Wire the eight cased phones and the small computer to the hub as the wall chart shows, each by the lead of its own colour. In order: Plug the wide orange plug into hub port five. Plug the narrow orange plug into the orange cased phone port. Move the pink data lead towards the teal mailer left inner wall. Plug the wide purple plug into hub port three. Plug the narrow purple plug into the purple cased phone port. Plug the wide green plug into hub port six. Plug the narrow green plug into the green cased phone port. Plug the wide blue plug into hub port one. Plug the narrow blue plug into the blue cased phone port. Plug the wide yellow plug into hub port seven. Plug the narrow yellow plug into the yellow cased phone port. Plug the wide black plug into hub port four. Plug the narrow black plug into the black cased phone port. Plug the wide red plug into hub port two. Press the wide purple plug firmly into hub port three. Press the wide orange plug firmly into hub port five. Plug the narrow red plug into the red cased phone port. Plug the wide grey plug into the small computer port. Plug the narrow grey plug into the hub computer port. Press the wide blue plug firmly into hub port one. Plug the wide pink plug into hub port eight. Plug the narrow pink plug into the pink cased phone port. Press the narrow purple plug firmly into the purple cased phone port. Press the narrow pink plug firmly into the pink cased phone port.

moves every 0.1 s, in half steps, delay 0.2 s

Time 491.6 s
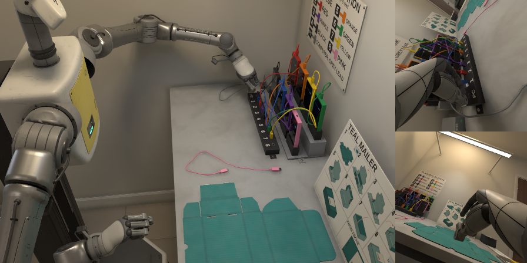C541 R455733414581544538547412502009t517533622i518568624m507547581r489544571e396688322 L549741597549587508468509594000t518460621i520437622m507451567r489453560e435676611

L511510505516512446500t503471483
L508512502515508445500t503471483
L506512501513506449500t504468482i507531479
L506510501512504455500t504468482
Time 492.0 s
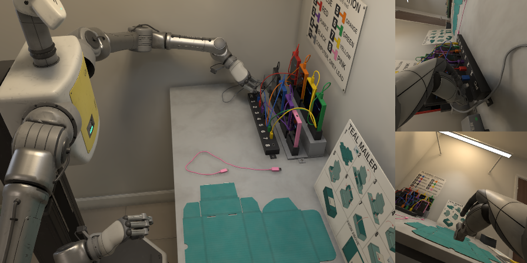C541 R455733414581544538547412502009t517533622i518568624m507547581r489544571e396688322 L553742598578561509483507598000t518460621i520437622m507451567r489453560e427689608

L504506500510502460500t504467481i507531478
L504504500506500468500t504467481i507532478
L503504499505500480500t504467481
L501506498502502492500t504467480
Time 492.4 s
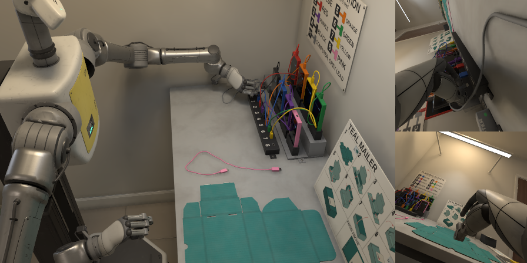C541 R455733414581544538547412502009t517533622i518568624m507547581r489544571e396688322 L555743599594534511487505599000t518460622i519437622m507451567r489453560e424704600

L499504497t504467480i507533477
Lt504467480
L499502497t504467480
Lt504467480
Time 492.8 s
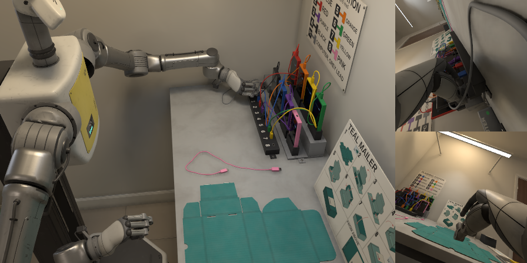C541 R455733414581544538547412502009t517533622i518568624m507547581r489544571e396688322 L555744599596528510488505599000t518459622i519437623m507451567r489453560e424706598

Lt504467480
L499502497t504467480
L500506500t504467480
L500510500t504467480
L501510498t504467480e508500497
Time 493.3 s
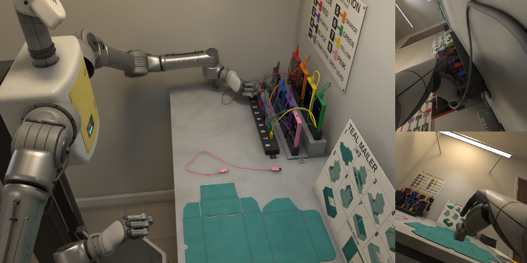C541 R455733414581544538547412502009t517533622i518568624m507547581r489544571e396688322 L555744599596528510488505599000t518459622i519437623m507451567r489453560e424706598

L500508496t504467479e507498499
Lt504467480e504500500
Lt504467480
Lt505467480i508533476
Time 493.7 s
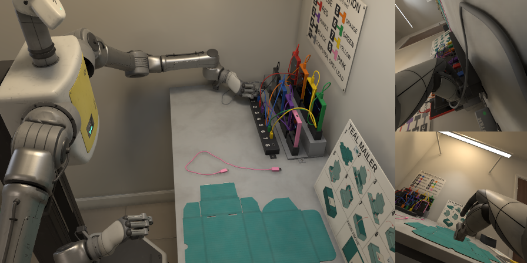C541 R455733413581544538547412502009t517533622i518568624m507547581r489544571e396688322 L555746599596527510488505599000t518459622i519436623m507451567r489453560e425706598

Lt505467480
Lt505467480
Lt505467480
Lt505467479
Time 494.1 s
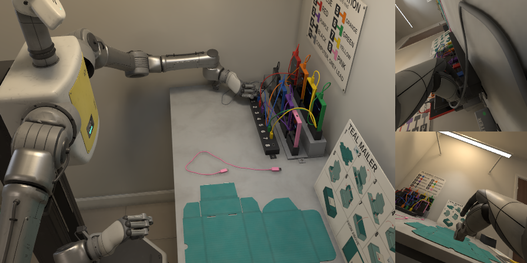C541 R455733414581544538547412502009t517533622i518568624m507547581r489544571e396688322 L555746599596528510488504599000t518459622i519436623m507451567r489453560e425706598

Lt505467479
L499504497t505467479
L497506496t504467480
L495510497t504467480
L493512497t504467480
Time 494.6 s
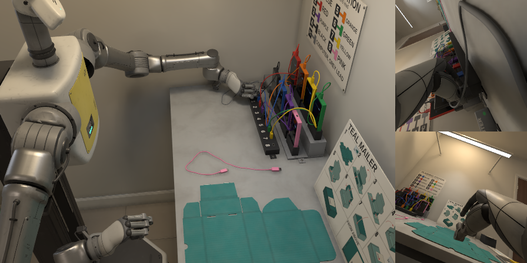C541 R455733414581544538547412502009t517533622i518568624m507547581r489544571e396688322 L555746599596528510488504599000t518459622i519436623m507451567r489453560e425706598

L493514497t504467480
L495514497t504467480
L496516498t504467480
L496518498t504467480
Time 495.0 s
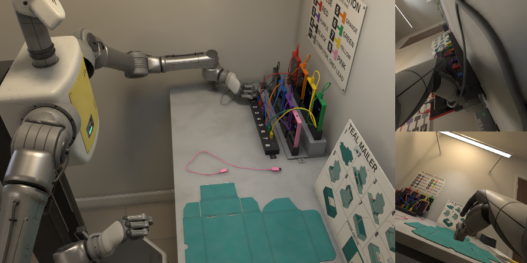C541 R455733413581544538547412502009t517533622i518568624m507547581r489544571e396688322 L555747599596527511488504599000t518459622i519436623m507451567r489453560e424707597

L496520498t504467480
Lt504467480
Lt504467480
Lt504467480
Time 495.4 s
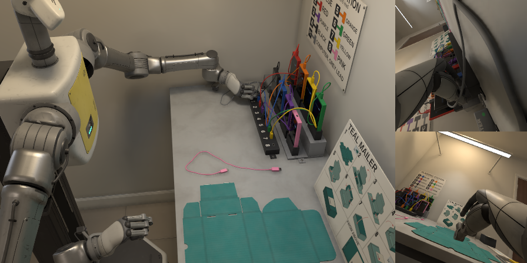C541 R455733413581544538547412502009t517533622i518568624m507547581r489544571e396688322 L555747599596527511488504599000t518459622i519436623m507451567r489453560e425707597

Lt504467480
L498506499t504467480
L498504499t504467480
L496502498t504467480
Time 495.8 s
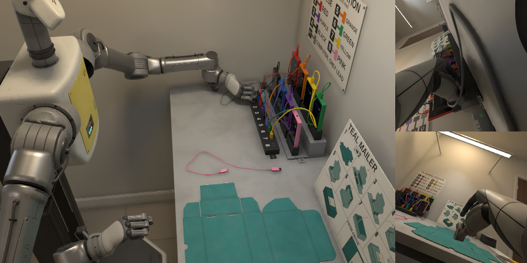C541 R455733413581544538547412502009t517533622i518568624m507547581r489544571e396688322 L554748599596527510488504599000t518459622i519436623m507451567r489453560e424708597

L495502497t504467480i508534476
L495502497t504467480
Lt504467480
Lt504467479
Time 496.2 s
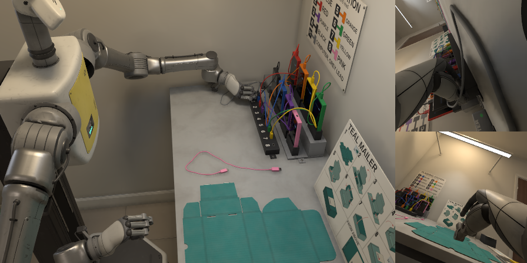C541 R455733413581544538547412502009t517533622i518568624m507547581r489544571e396688322 L554748599596528510488504599000t518459622i519436623m507451567r489453560e424708597

Lt504467479
Lt504467479
L498498499500500500500t504467479
Lt504467479
Lt504467479i508534475
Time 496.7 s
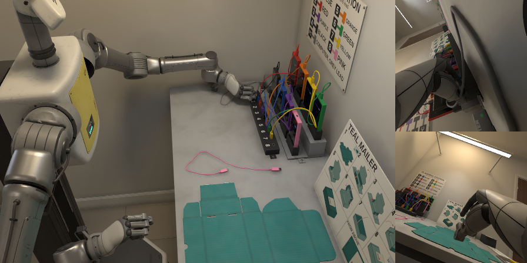C541 R455733413581544538547412502009t517533622i518568624m507547581r489544571e396688322 L554748599596527510488504599000t518458622i519436623m507451567r489453560e423708597

Lt504467479
Lt504469481i507533477m500500501r500501500
L498502499t502480489i505523487m500501504r500502504
Lt500497497i501508497m500502509r500501507
Lt499505500i500499500m499500508r500502509
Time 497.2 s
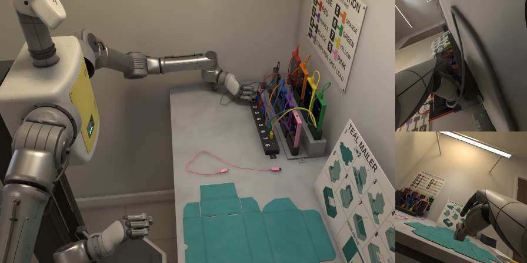C541 R455733413581544538547412502009t517533622i518568624m507547581r489544571e396688322 L554748599596527510488504599000t518459622i519436623m507451569r489454561e423708597

Lt499505500i500497500m500500504r500501506
Lt499505501m500500502r500502505
Lm500500502
Lt500501500
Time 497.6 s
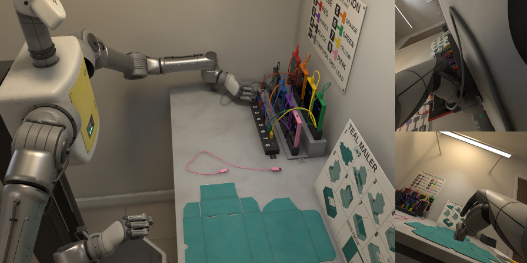C541 R455733413581544538547412502009t517533622i518568624m507547581r489544571e396688322 L554749599596528510488504599003t517463622i519435623m507452576r489456569e423708597

L501496498t500499500m500500502
L503494499i500501500m500500502
L503494499
Lm500500502
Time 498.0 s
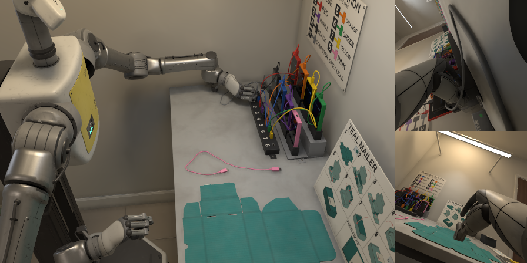C541 R455733414581544538547412502009t517533622i518568624m507547581r489544571e396688322 L554748599596528510488504599005t517464623i519434624m507453579r489457572e424708597

hold
hold
hold
hold
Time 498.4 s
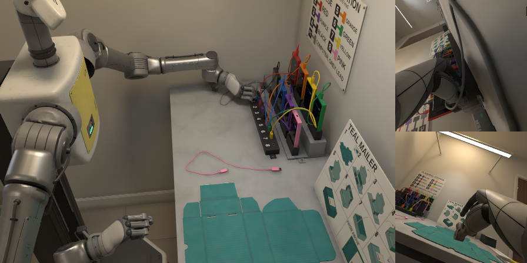C541 R455733414581544538547412502009t517533622i518568624m507547581r489544571e396688322 L554748599596528510488504599004t517464623i519435624m507453580r489457572e424708597

L501498498
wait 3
L500496500
L502494501i499499501
hold
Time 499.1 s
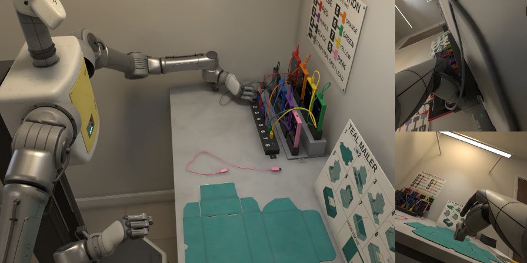C541 R455733414581544538547412502009t517533622i518568624m507547581r489544571e396688322 L555748599596528510488504599004t517464623i519435623m507453580r489457572e424708597

hold
hold
L501494498499500511500
L502492496499500522500
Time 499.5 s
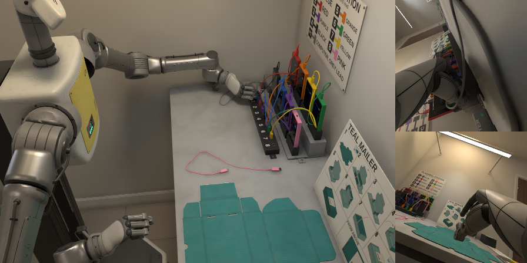C541 R455733414581544538547412502009t517533622i518568624m507547581r489544571e396688322 L555748599596528510488504599004t517464623i518435624m507453580r489457572e424707597

L501492498499500517500i499498500
hold
hold
hold
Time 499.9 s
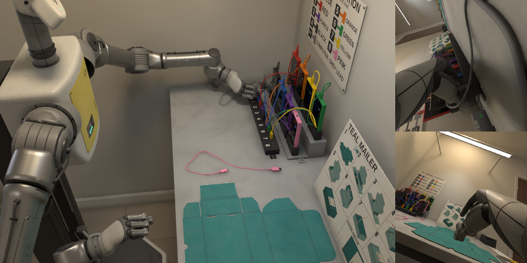C541 R455733414581544538547412502009t517533622i518568624m507547581r489544571e396688322 L555747599592537510488504599004t517464623i519436624m507453580r489457572e425703600

Lt501496500i500499501
Lt501494500
Lt501498500
Lt501488495i502513494m500500498r500499498
Lt503475487i505525484m500500496r500500497
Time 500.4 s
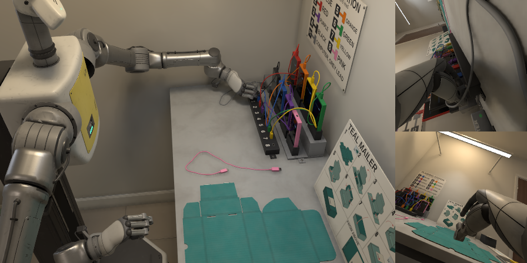C541 R455733414581544538547412502009t517533622i518568624m507547581r489544571e396688322 L555747599592537510488504599001t518461623i519435624m507453580r489457572e425703601

Lt505466480i508532476r500500497
Lt504467481i507530477m500500497r500500497
L498498499t504467482i507530478m500500497r500500497
Lt504469484i507529480m500500497r500500497
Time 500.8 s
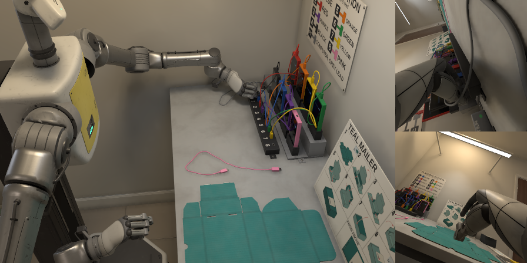C541 R455733414581544538547412502009t517533622i518568624m507547581r489544571e396688322 L555747599592537510488504599000t518460621i519438622m507453577r489457569e426703600

L498502499t503474487i506525484m500500497r500500497
L498506499t502478490i504521488m500500497r500499497
L498508499t501483493i503516492m500500497r500499497
L498510499t502479491i504519489m500500497r500499497
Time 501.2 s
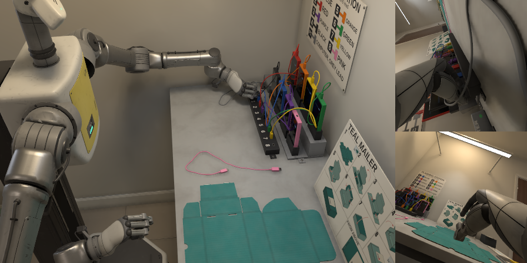C541 R455733414581544538547412502009t517533622i518568624m507547581r489544571e396688322 L555747599592537510488504599000t518460621i519438622m507453573r489456565e426703600

L498514499t503475489i505523486m500500497r500499497
L498516499t503472486i505526483m500500497
L498518499t504469484i507528481m500499498r500499499
L500520500t504466481i507530478r500498499
